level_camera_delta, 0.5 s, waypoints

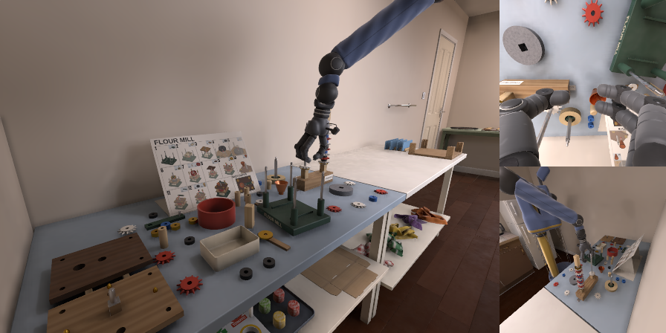R 246 212 904, -14 98 12, -80 -5 -60, 41, tips 0 -32 158, 15 31 160, -15 31 160. Base. Camera 376, 0 25 97, 100 1 0

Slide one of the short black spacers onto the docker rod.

R385450412489466481486t500508498i500491498m500491498 B500500500
